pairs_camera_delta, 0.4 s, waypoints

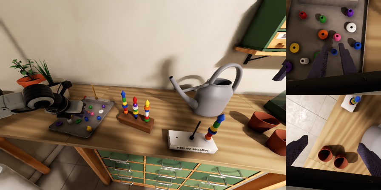R 418 -15 224, 0 82 57, -24 -56 80, 128. L -322 113 529, -1 42 91, 100 -2 2, 29. Base. Head 6 35. Camera 443, 0 -82 -57

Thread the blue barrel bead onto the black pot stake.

R: position x=+0 y=+0 z=+0 | L: position x=+0 y=+20 z=+14 | base forward=+0 left=+0 turn_left=+0.0
